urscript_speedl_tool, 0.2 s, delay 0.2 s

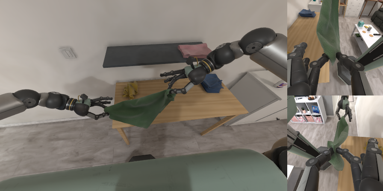R 130 331 294, -76 60 -23, -29 1 96, 1, tips 0 -10 146, 23 88 141, 0 9 148, -23 78 145. L -205 470 250, 87 49 0, 0 -1 -100, 0, tips 0 10 146, 23 -78 145, 0 -7 148, -23 -78 145. Base. Head -6 52. Camera 765, 0 79 61, 100 0 0

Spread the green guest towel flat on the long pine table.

speedl(in_tool([-0.104, -0.026, 0.055, -0.22, -0.19, 0.14]), a=5) # right
rq_move(255) # right
set_thumb([0.000, 0.000, 0.000]) # right
set_index([0.000, 0.000, 0.000]) # right
set_middle([0.000, 0.000, 0.000]) # right
set_ring([0.000, 0.000, 0.000]) # right
speedl(in_tool([0.059, 0.028, -0.073, 0.12, -0.42, -0.06]), a=5) # left
rq_move(254) # left
set_thumb([0.000, 0.000, 0.000]) # left
set_index([0.000, 0.000, 0.000]) # left
set_middle([0.000, 0.000, 0.000]) # left
set_ring([0.000, 0.000, 0.000]) # left
set_base([0.000, 0.000, 0.00])
set_head([0.00, 0.00])
